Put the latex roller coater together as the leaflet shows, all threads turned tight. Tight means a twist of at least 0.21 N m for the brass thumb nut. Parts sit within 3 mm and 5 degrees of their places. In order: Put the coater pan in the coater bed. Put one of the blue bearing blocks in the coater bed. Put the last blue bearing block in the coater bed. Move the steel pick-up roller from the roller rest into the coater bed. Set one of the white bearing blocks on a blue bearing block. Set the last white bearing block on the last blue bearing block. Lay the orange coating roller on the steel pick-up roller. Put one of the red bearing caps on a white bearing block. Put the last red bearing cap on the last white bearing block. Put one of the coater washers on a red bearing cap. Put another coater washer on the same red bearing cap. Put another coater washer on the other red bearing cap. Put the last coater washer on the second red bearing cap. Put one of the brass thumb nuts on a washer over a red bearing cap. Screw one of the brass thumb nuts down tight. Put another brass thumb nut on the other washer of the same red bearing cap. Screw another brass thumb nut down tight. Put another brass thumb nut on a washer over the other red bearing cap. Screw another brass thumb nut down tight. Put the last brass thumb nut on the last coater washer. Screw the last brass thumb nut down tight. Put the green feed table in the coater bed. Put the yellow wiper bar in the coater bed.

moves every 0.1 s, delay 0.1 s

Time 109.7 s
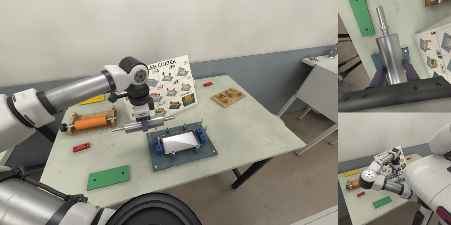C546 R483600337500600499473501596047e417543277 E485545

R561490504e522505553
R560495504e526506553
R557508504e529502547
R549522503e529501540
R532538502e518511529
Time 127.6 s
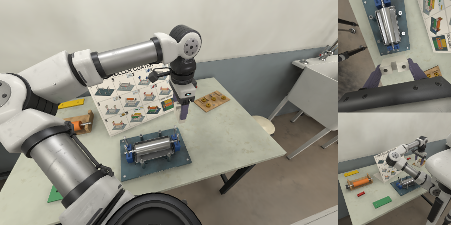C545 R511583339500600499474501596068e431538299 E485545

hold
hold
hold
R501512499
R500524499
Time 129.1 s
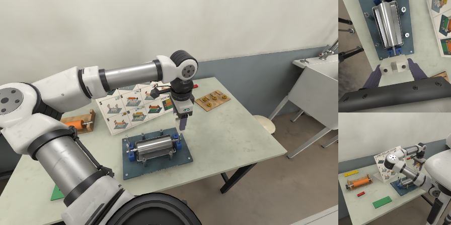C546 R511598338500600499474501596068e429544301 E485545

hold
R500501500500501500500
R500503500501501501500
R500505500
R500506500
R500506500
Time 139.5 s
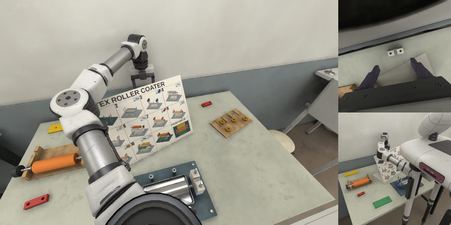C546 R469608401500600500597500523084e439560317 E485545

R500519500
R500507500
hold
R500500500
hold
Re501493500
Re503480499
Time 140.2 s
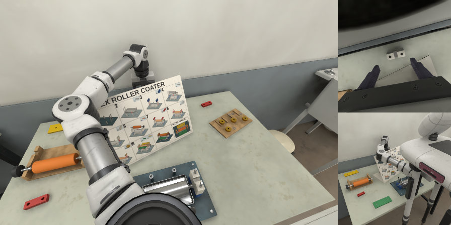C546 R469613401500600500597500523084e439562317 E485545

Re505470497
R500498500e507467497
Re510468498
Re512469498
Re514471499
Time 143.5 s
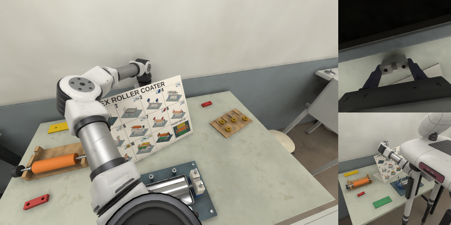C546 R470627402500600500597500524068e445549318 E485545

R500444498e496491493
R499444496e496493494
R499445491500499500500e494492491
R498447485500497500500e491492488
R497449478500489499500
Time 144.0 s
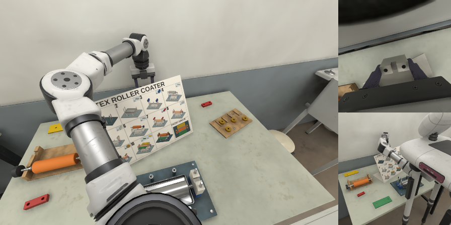C546 R470597400500600500597500525068e442542313 E485545

R496452472500480499500
R496455467499475500500e487481476
R496459463499474500500e484486474
R495462461499475499500e482491473
R494463459500475499500e484487470
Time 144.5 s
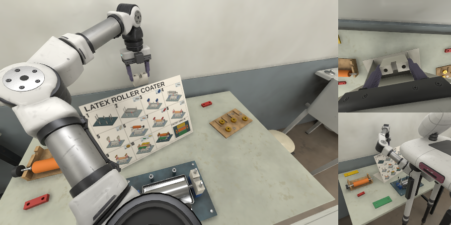C546 R468574384500600500581500558068e435534300 E485545

R495463459500476499500e487484469
R496465461499477500500e488489473
R497471468499481500500e491493479
R497480476499486499500
R498489487499492499500
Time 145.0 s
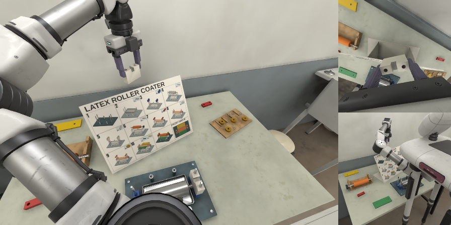C546 R465557365499600501554500584068e429528288 E485545

hold
R500499500500500500500
hold
R500500500
B496500500
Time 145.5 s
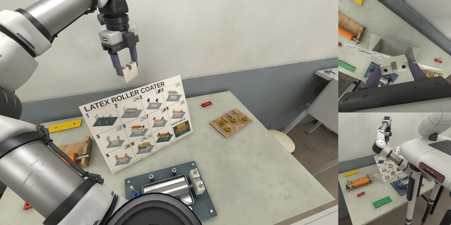C546 R465555363500600500550500586068e429528287 E485545

B486500500
B472500500
B457500500
B445501500
B438501499
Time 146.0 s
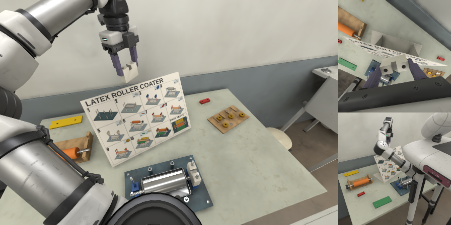C546 R465556363500600500550500586068e430528283 E485545

B436501499
B438500500
B444500500
B453500500
B466501500
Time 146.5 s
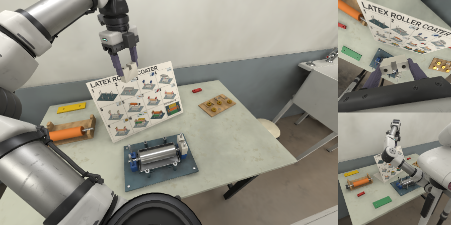C545 R465555363500600500550500586068e430528285 E485545

B481501500
hold
hold
hold
hold
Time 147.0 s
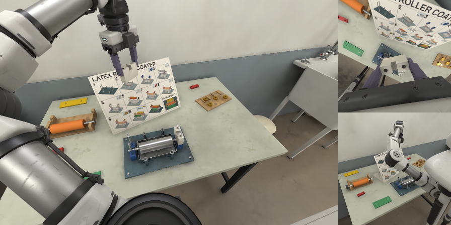C546 R465556363500600500550500586068e429528286 E485545

hold
hold
hold
R499509490500494500500
R498520480500488500500
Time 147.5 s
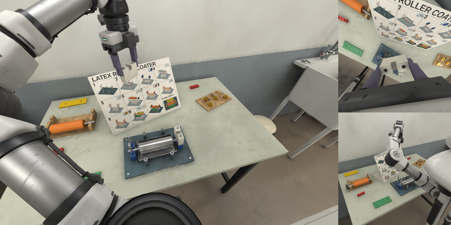C546 R465557362500600500548500588068e428528285 E485545

R496530470500483500500e479513474
R496534466500480500500e476521473
R496537464499478500500
R497537464499478500500
R497536463499478500500
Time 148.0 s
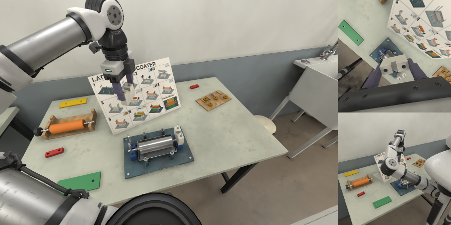C546 R463574345499600500516500599068e418535270 E485545

R496536463500478500500
R496536464500479499500
R496534466500480499500e488522471
R498528472499484500500e488524479
R498521479499488500500
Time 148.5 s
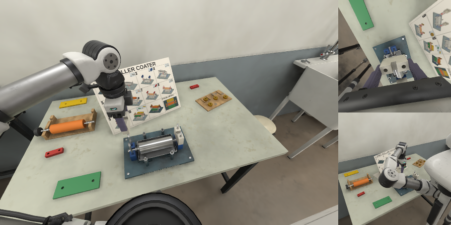C546 R462591328500600500480500598068e412543254 E485545

R499514489499493500500
R499510496
R500507500
R500505501
R500504500
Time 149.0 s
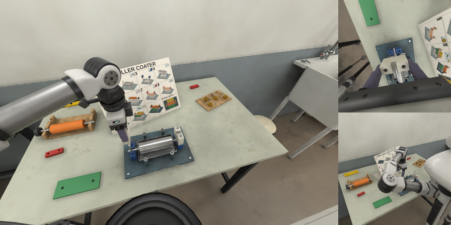C546 R461597325500600499474501597068e411545252 E485545

R500503500
hold
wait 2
R500501500
R501503501
R502505501
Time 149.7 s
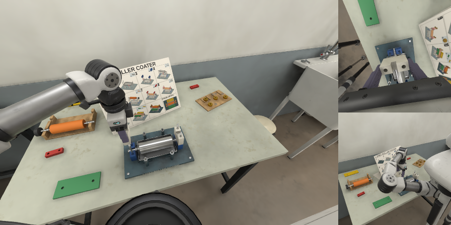C546 R461598325500600499474501597068e411546252 E485545

R502506501
R501506500
R500506500
R500506500
R500506500
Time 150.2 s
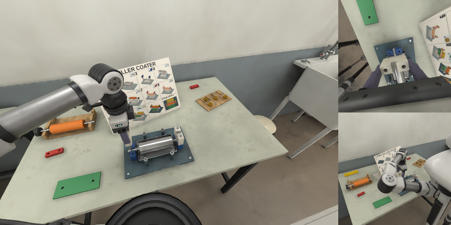C546 R462601325500600499474501597068e410547253 E485545

R500505500
R500505500
R500506500
R500506500
R500504500
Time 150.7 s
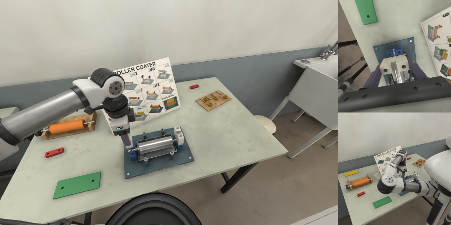C546 R462604325500600499474501597068e410548253 E485545

hold
hold
R500502499
R499514499
R499527500
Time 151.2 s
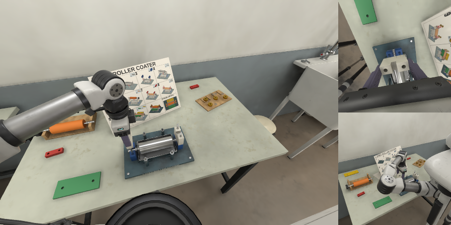C546 R462606325500600499474501597068e410549253 E485545

R500532500
R500529500
R500522500500501500500
R500515500
R500507500
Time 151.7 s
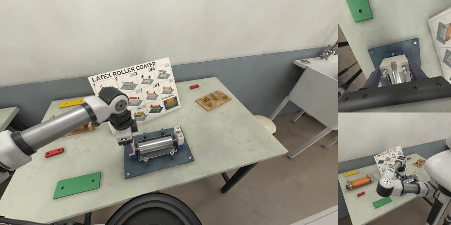C546 R462620325500600499475501597068e408555254 E485545

hold
hold
R500500500
hold
hold
hold
R500500500500500500510
R500500500500500500508
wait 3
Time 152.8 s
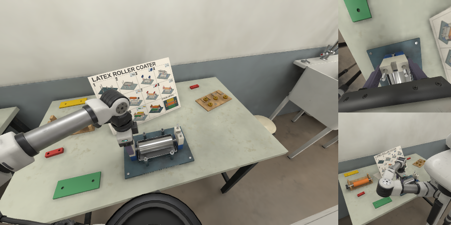C546 R462620325500600499475501597078e408555254 E485545

hold
hold
hold
R500488500
R500476500
R499465500
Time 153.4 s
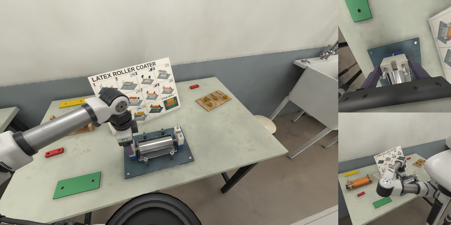C546 R462616325500600499475501597076e409553254 E485545

R494464502500500500483
R477472509
R460485516
R449498520
R447505522
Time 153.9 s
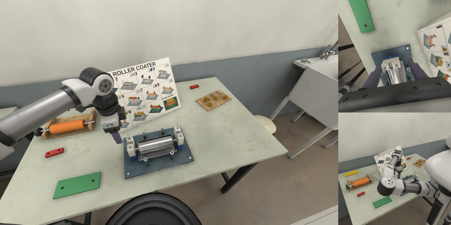C546 R448605331500600499475501597059e409551251 E485545

R446509522
R447510521
R446510521501501501500
R447510522
R447510522
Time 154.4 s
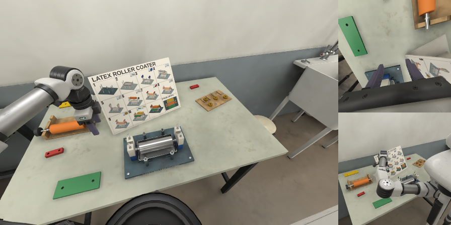C546 R421609342500600499476501597059e408556254 E485545

R447511522
R447511521
R447511521500501501500
R447511522
R448511522501501501500
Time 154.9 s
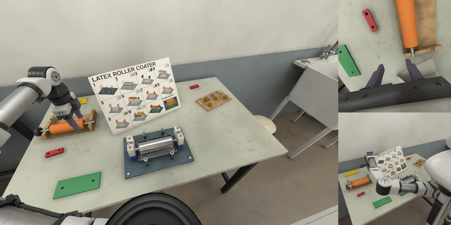C546 R395614353501600499477501597059e409561265 E485545

R449510521
R452509520
R461508517500501501500
R472506513
R484503507
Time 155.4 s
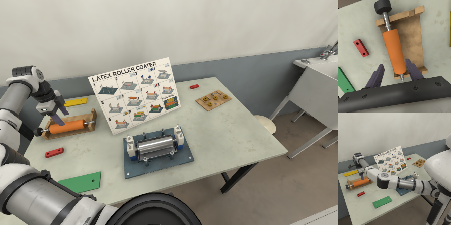C546 R373618362501600500478501598059e413565281 E485545

hold
hold
hold
R502513499500498500500
R503526498500496500500
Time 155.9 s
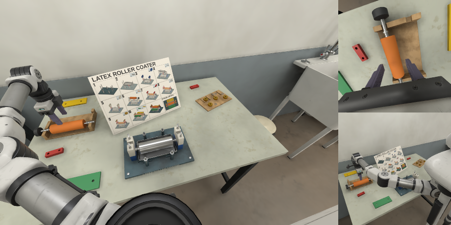C546 R372620362500600500477500597059e413566283 E485545

R503533498
R501529499
R500523499
R500517499
R500509500
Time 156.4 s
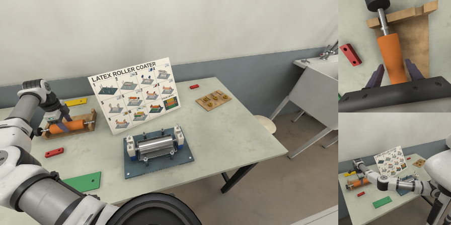C546 R373633362500600500475500597059e412572281 E485545

R500504500
hold
R500500500500500500476
hold
hold
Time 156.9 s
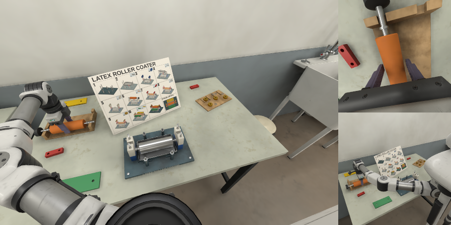C546 R373634362500600500475500597053e412572281 E485545

hold
hold
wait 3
R502485498
R506471494500498500500
R513465487501492501500
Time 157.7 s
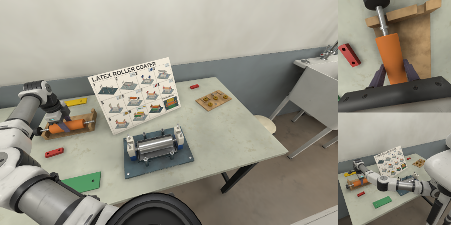C546 R374629360500600500474500597047e412570279 E485545

R520471479501484500500
R526479473500473500500
R530482469500464499500
R535484466500460499500
R538483463500460499500
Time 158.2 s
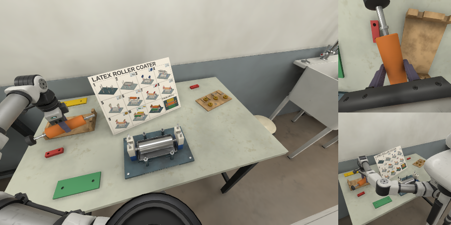C546 R387619347500600500432500573047e408562259 E485545

R543483466500462500500
R547483470500463500500
R550483477500465499500
R550484482500465499500
R548484488500463499500e504485489
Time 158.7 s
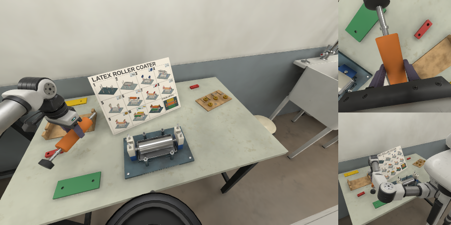C546 R410611333500600500402500518047e409553243 E485545

R547485491500461499500e505483494
R548485494500460499500
R550486496500459500500
R552485499500459500500e503488511
R555484501500459499500e501493516
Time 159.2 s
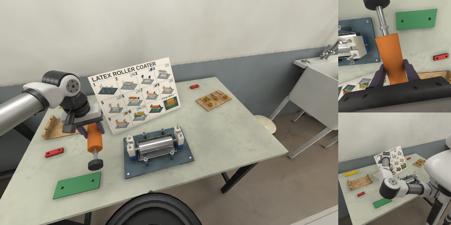C546 R434605329499600500414499449047e411544243 E485545

R557484503500459499500e500497522
R557484503500460499500e501497528
R558484504500461499500e502497532
R557484504500460499500e503498537
R555486504500460499500e506496538
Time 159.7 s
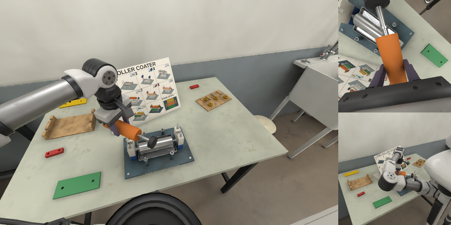C546 R460598330499600500461499408047e412543253 E485545

R552489503500460499500e508494537
R545494503500463499500e512486531
R539501502500468499500e510492529
R530516502499480499500e504508528
R522530502e500518525
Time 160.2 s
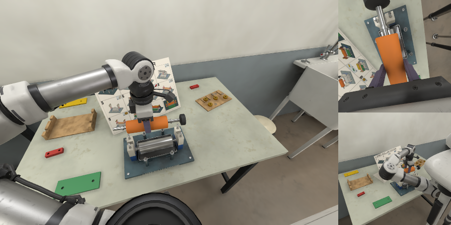C545 R484598332499600499524499403047e416540273 E485545

R512535501500498499500
R505531500
R501520500
R500512500
R499506500
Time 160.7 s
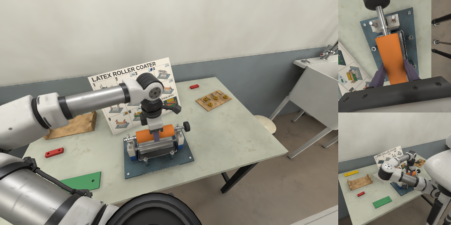C546 R487612332500600499526499403047e416546278 E485545

R500504500
R500502500
R500502500
hold
hold
